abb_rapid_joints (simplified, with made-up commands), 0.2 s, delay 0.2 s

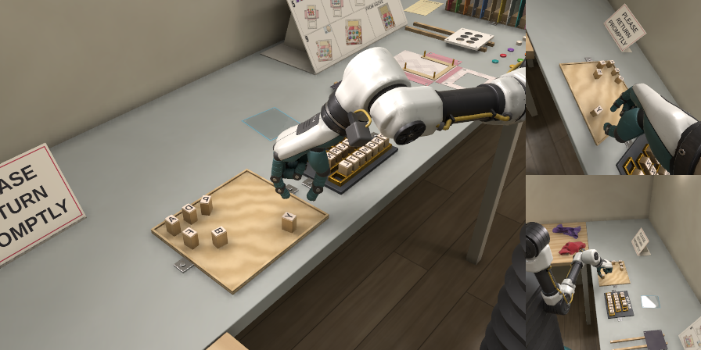R joints -1 6 101 -15 -69 37, 431 -315 64, 0 1 -100, 83 -56 0, 14, tips 15 26 124, 15 67 125, 7 43 74, -10 40 66, -22 39 60. Torso joints 456. Base. Camera 737 274 604, -31 -74 -60, -91 41 -3
MoveAbsJ [-1.0,5.8,100.5,-15.2,-69.0,37.3], v10, fine, tool0;
g_MoveTo 13.9;
Set_thumb [15.1,26.3,123.9];
Set_index [15.4,67.5,125.4];
Set_middle [6.7,43.0,73.6];
Set_ring [-9.8,40.4,66.1];
Set_little [-21.5,39.3,59.9];
Set_torso [456.0];
Set_base [0.0,0.0,0.0];

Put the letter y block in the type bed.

MoveAbsJ [7.1,-1.7,88.1,-32.9,-74.7,58.7], v400, fine, tool0;
Set_thumb [15.4,26.7,124.0];
Set_index [15.3,67.3,125.3];
Set_middle [6.7,42.8,73.2];
Set_ring [-9.8,40.4,66.2];
Set_little [-21.3,39.3,59.9];
Set_base [0.0,-0.1,0.0];
